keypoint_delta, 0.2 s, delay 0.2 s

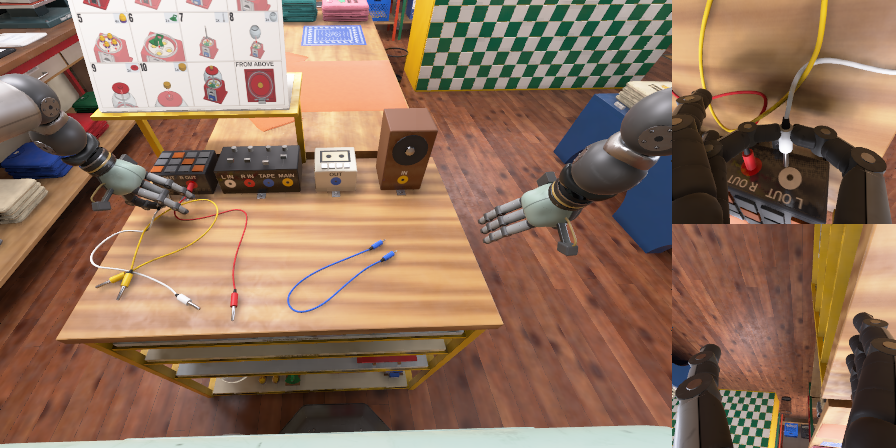R 405 462 380, 11 94 31, -99 12 0, 126, tips 0 -75 145, 23 74 147, 0 74 147, -23 74 147. L -441 504 480, 33 94 10, -94 32 10, 7, tips 0 14 129, 23 -76 146, 0 -10 131, -23 -76 146. Base. Camera 542, 0 77 64, 100 0 0

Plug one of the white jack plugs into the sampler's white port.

R500500500i500500500m500500500r500500500 L500500504507498497494502499t500489494i500498500m500516490r500499500 B500500500
